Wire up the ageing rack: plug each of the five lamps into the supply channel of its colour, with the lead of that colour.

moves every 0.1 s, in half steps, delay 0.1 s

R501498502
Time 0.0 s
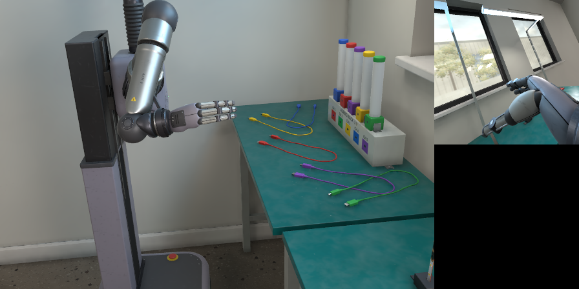C522 R500580497586511549549462422080t513490603i518589604m503590605r489590602e465535543

Rm500499500
Ri498500500m500484499r500491501
Ri496500500m500463488r500464495
Ri496500500m501453468r502446473
Ri497500500m502464463r502456456
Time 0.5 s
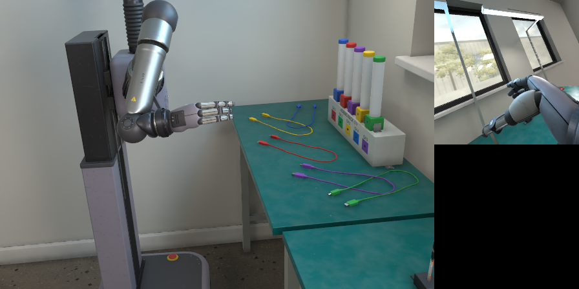C522 R500580497586511549549462422073t513490603i515589604m503562599r489566601e465535543

Rm501484473r502480460
Rm501496488r501497478
Rm500498494
Rm500500496r500500497
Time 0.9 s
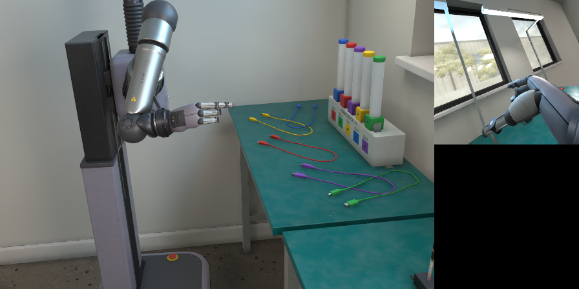C522 R500580497586511549549462422060t513489603i513589604m505537566r492534557e465535543

R501494502m500500497r500500499
R501482502e499484498
R501466502e499468498
R499448504e500452500
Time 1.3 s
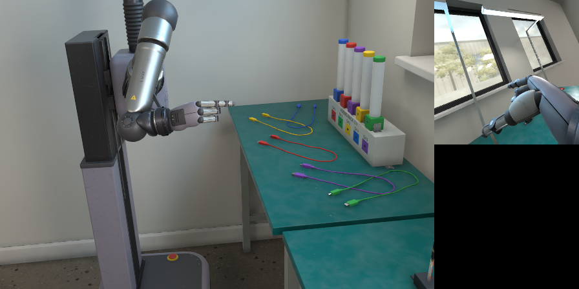C522 R500578497586511549549462422061t513489603i513589604m505537563r492534556e465532543

R499436504e499444504
R501434502e499442504
R501440502e500446500
R501446502e499448498
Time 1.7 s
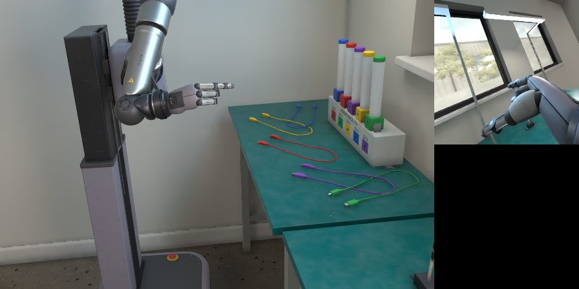C522 R500568497586511549549462422061t513489603i513589604m505537563r492534556e465525544

R501448502e499448498
R501446502e499448498
R501446502e499448498
R501452502e501452496
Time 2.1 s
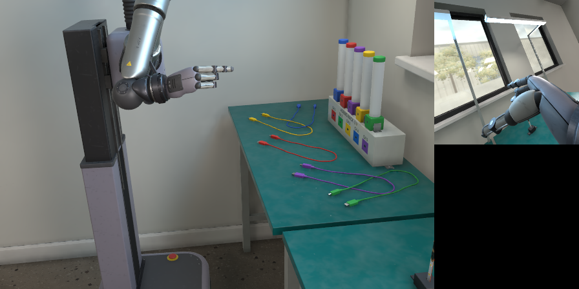C522 R500558497586511549549462422061t513489603i513589604m505537563r492534556e465513544

R501466502e502460491
hold
R501492502
hold
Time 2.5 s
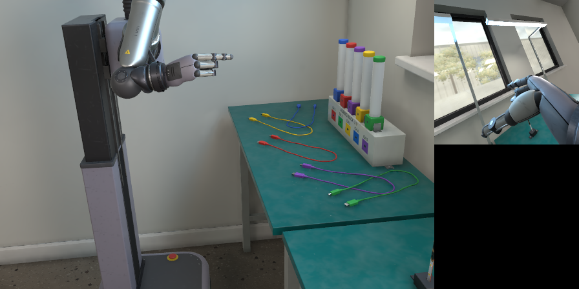C522 R500554497586511549549462422061t513489603i513589604m505537563r492534556e465509543

hold
B501501502
R499498504 B505507509
B512518521
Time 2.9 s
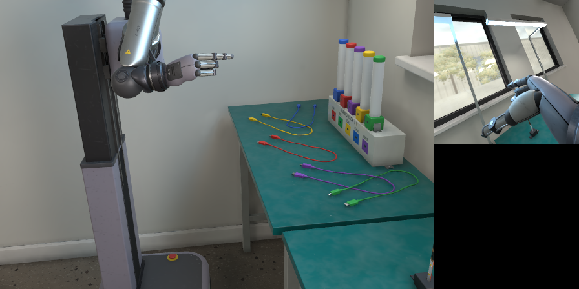C522 R501554498586511550550462422061t513489603i513589604m505537563r492534556e466508543

B519529534
B525539545
B530546553
B533551558
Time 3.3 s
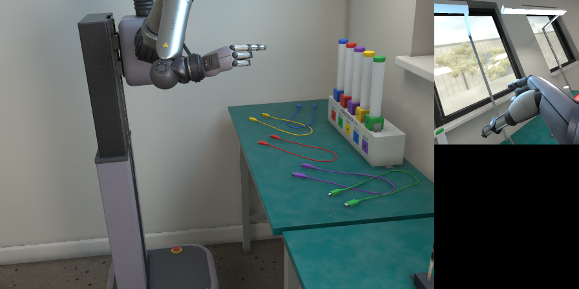C522 R522554522580511559558462428061t513489603i513589604m505537563r492534556e480508560

B533553561
B532552560
B530548556
B526542550
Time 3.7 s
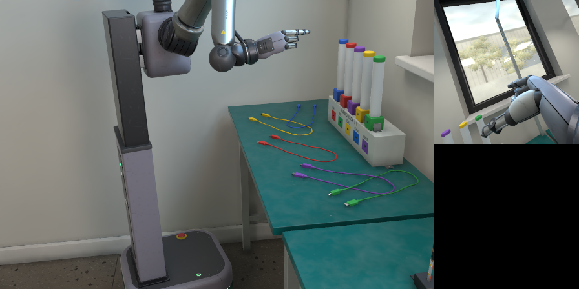C522 R552554566568511573570462440061t513489603i513589604m505537563r492534556e503508594

B521534540
B516524528
B509512515
hold
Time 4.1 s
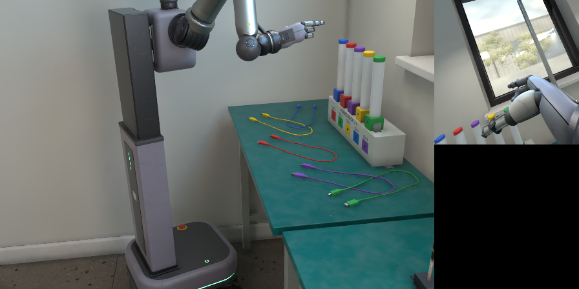C522 R566554595559511580577462448061t513489603i513589604m505537563r492534556e516509622

hold
hold
hold
R501496510
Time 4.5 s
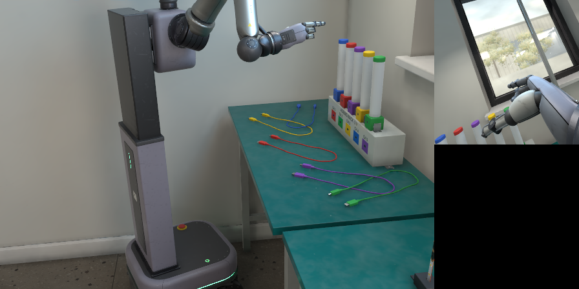C522 R565554592560511580576462448061t513489603i513589604m505537563r492534556e516509621

hold
hold
hold
hold
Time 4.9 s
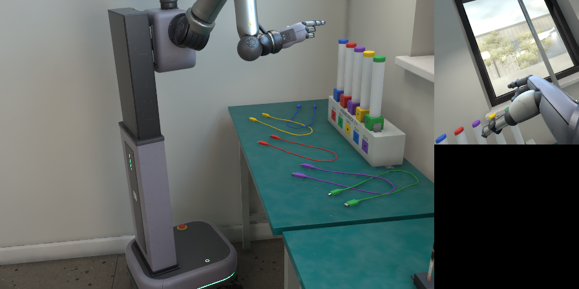C522 R566554593559511580577462448061t513489603i513589604m505537563r492534556e516508621

hold
hold
R501500502498502499500
R502502501495504497500
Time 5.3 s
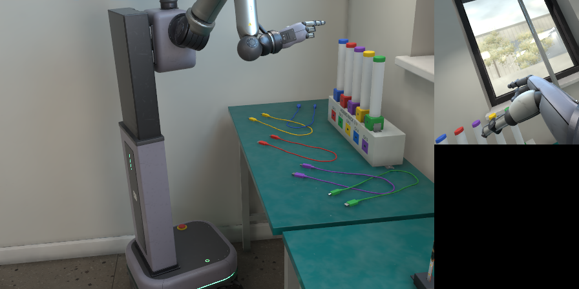C522 R566554593560511579576462448061t513489603i513589604m505537563r492534556e516508621

R509506502488508493500
R513512503480512489500
R519518503472518487500
R523524502465524485500e506504500
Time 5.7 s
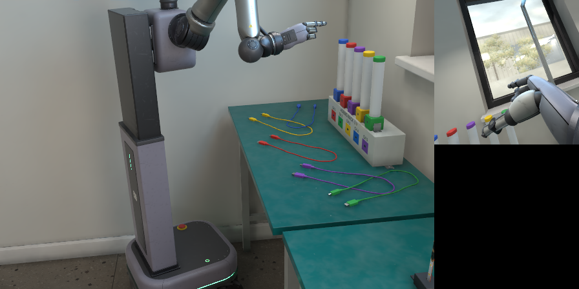C522 R568556593565515574571452448061t513489603i513589604m505537563r492534556e517509622

R527528501457530485500e506504498
R529534498450536484500e506506498
R528540497444542486500e511508501
R528548495440546491500e513510503
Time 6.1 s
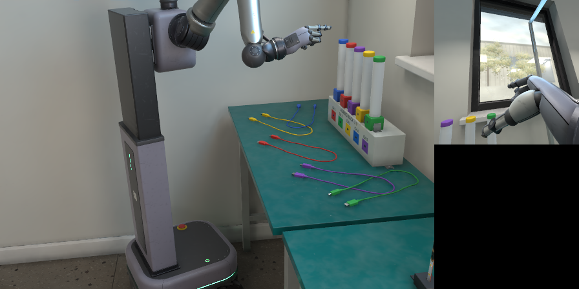C522 R573562592580526554555432451061t513489603i513589604m505537563r492534556e518510622

R527554493435548497500e515510502
R525560491431550504500e515512502
R521570492429552513500e515512500
R517586495432552525500e516516500
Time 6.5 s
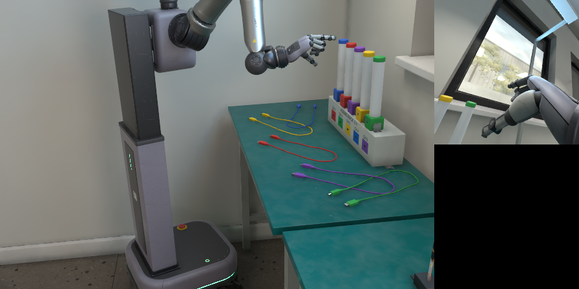C522 R578571589590538521543417464061t513489603i513589604m505537563r492534556e520511622

R519622509443548542500e521524492
R526666541465538563500e524536481
R531696583496520576500e525546468
R526700626519504580500e521550463
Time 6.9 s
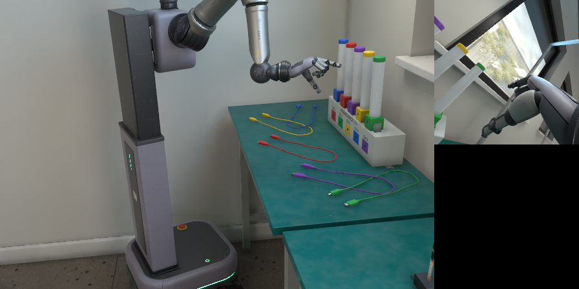C522 R582599593573566483561425474061t513489603i513589604m505537563r492534556e524518619

R516680659535490577500e516552460
R505648679542480571500e513550463
R495610688544472563500e510546466
R488576686543468553500e506542469
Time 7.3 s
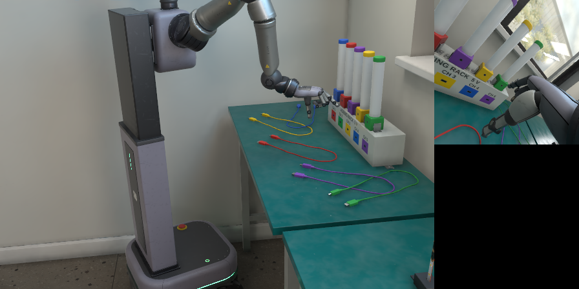C522 R583628622539592505588464469061t513489603i513589604m505537563r492534556e527526613

R483544676541466545500e503540472
R483520658539466535500e499532473
R483502635534468528500e498528476
R484490610528472519500e497522480
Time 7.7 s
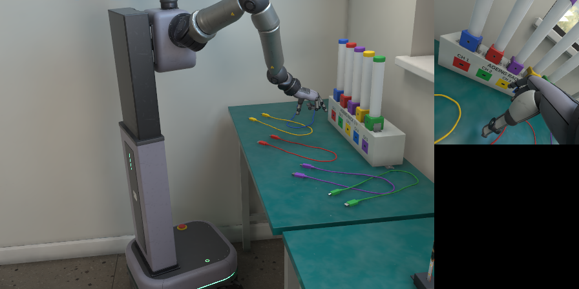C522 R579635650514594531598492482061t513489603i513589604m505537563r492534556e528532609

R489486582522478513500e496518485
R492488554515484508500e497512488
R495492528
R497494513504496501500
